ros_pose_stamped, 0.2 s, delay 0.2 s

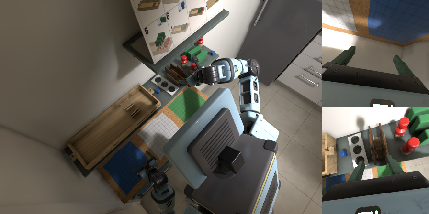R 485 -331 1153, 63 -15 -76, -23 -97 0, 64. L 501 140 856, 80 -17 -57, 20 98 -1, 110. Base. Camera 253 212 1978, 27 -35 -90, -84 -54 -4
right_pose: {position: {x: 0.4851, y: -0.3312, z: 1.1527}, orientation: {x: 0.933, y: -0.109, z: 0.341, w: 0.040}}
right_gripper: {position: 0.0642}
left_pose: {position: {x: 0.5015, y: 0.1398, z: 0.8559}, orientation: {x: 0.088, y: 0.882, z: -0.050, w: 0.460}}
left_gripper: {position: 0.1100}
base: {forward: 0.0000, left: 0.0000, turn_left: 0.000}

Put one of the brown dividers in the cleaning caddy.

right_pose: {position: {x: 0.5204, y: -0.3341, z: 1.1592}, orientation: {x: 0.932, y: -0.116, z: 0.341, w: 0.043}}
right_gripper: {position: 0.0260}
left_pose: {position: {x: 0.5011, y: 0.1400, z: 0.8561}, orientation: {x: 0.088, y: 0.882, z: -0.050, w: 0.460}}
base: {forward: -0.0001, left: 0.0000, turn_left: 0.000}
